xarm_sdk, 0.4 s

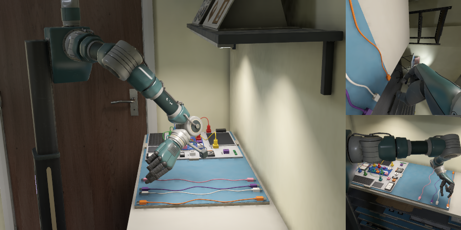R 172 -560 88, -69 28 -66, -37 -93 -1, 12, tips 15 28 124, 15 67 125, 7 43 74, -10 40 66, -21 39 60. Camera -222 -1780 593, 36 91 -23, 93 -37 -3
arm.set_servo_cartesian([172.3, -560.3, 88.3, -179.4, 48.6, -21.3])
arm.set_gripper_position(109)
arm.move_thumb(15.1, 27.5, 124.3)
arm.move_index(15.3, 66.6, 125.4)
arm.move_middle(6.6, 43.0, 73.7)
arm.move_ring(-10.3, 40.0, 66.0)
arm.move_little(-21.1, 38.7, 59.5)

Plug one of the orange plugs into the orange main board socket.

arm.set_servo_cartesian([147.8, -580.5, 56.8, -179.4, 48.5, -21.2])
arm.set_gripper_position(111)
arm.move_thumb(15.2, 27.3, 124.3)
arm.move_index(15.2, 66.3, 125.4)
arm.move_middle(6.6, 43.1, 73.9)
arm.move_ring(-10.4, 40.3, 65.9)
arm.move_little(-20.7, 38.6, 59.5)
